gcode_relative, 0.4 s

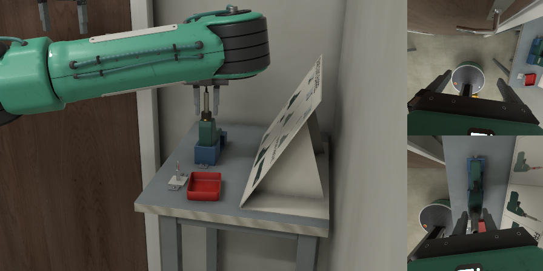R 587 -415 148, 0 0 -100, 33 -95 0, 35. L 555 -20 341, 0 0 -100, 0 -100 0, 110. Base. Camera -422 -826 529, 85 35 -38, 38 -92 -1

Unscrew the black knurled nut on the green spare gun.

T1 G91 G1 X-0.4 Y-0.4 Z-0.2 A-0.5 B0.1 C-28.1 S35.1
